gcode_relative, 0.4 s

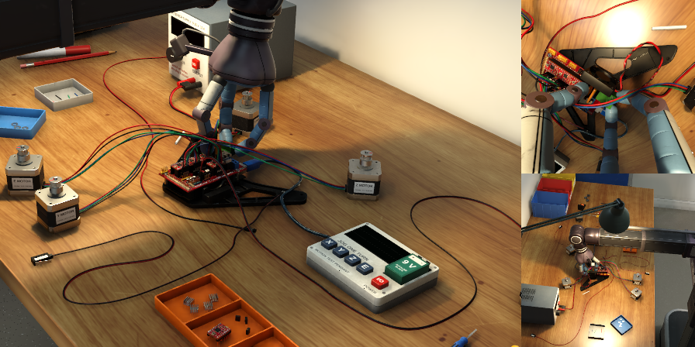R 32 732 43, 3 -23 -97, -13 96 -23, 33, tips 0 -36 147, 14 13 148, -13 13 149. Camera 882 102 589, -68 55 -49, 61 79 4

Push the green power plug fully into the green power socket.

G91 G1 X1.9 Y0.3 Z0.5 A-0.2 B0.2 C-2.2 S18.7
M100 (thumb) 0.0 -6.5 5.4
M100 (index) 0.5 1.0 0.1
M100 (middle) 0.3 1.3 -0.5
